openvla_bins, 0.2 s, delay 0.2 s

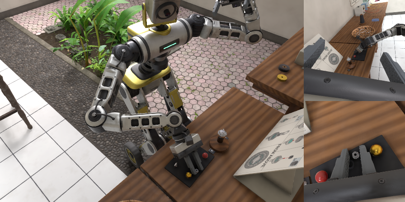R 168 255 880, 41 91 5, -84 40 -36, 22. L 303 -360 915, -38 79 -49, -79 0 61, 110. Base. Camera 835, -2 -70 -71

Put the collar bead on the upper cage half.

128 126 126 128 128 128 20 128 128 128 128 128 128 255 128 128 128
